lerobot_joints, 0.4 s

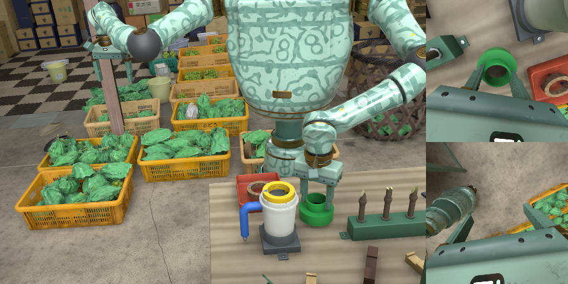R joints 79 15 89 119 56 125 3, 155 -580 276, 0 0 -100, 0 -100 0, 110. L joints 68 28 -99 86 91 -81 71, 442 137 57, -1 0 -100, -27 -96 0, 54. Torso joints 427. Base. Camera 1340 195 706, -83 -31 -46, -30 95 -8
{"right_j1.pos": 79.4, "right_j2.pos": 15.2, "right_j3.pos": 89.0, "right_j4.pos": 118.6, "right_j5.pos": 55.7, "right_j6.pos": 125.3, "right_j7.pos": 3.1, "right_grip.pos": 100, "left_j1.pos": 68.2, "left_j2.pos": 27.9, "left_j3.pos": -98.7, "left_j4.pos": 85.8, "left_j5.pos": 91.5, "left_j6.pos": -81.5, "left_j7.pos": 71.1, "left_grip.pos": 49, "t1.pos": 427.0, "forward.pos": 0.0, "left.pos": 0.0, "turn_left.pos": 0.0}

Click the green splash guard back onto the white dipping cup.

{"right_j1.pos": 79.5, "right_j2.pos": 15.3, "right_j3.pos": 88.9, "right_j4.pos": 118.6, "right_j5.pos": 55.6, "right_j6.pos": 125.3, "right_j7.pos": 3.1, "right_grip.pos": 100, "left_j1.pos": 79.4, "left_j2.pos": 31.0, "left_j3.pos": -98.8, "left_j4.pos": 95.3, "left_j5.pos": 103.0, "left_j6.pos": -89.9, "left_j7.pos": 77.6, "left_grip.pos": 40, "t1.pos": 426.4, "forward.pos": -0.1, "left.pos": 0.0, "turn_left.pos": 0.0}
